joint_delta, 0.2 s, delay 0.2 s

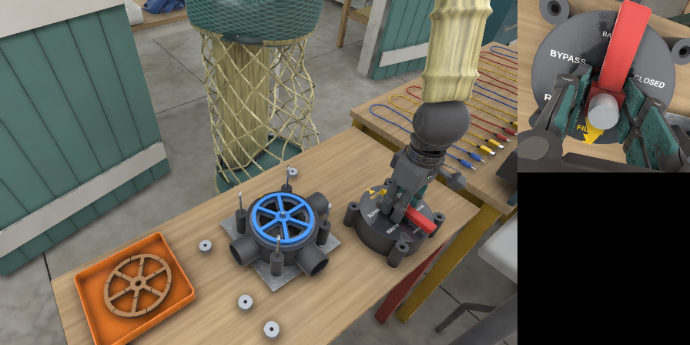R joints 121 2 -21 101 40 -27 -35, 709 -428 87, 0 0 -100, -26 -97 0, 39. Torso joints 712. Camera 749 -975 645, -45 55 -71, 77 63 0

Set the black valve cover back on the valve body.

R523487488513502484499489
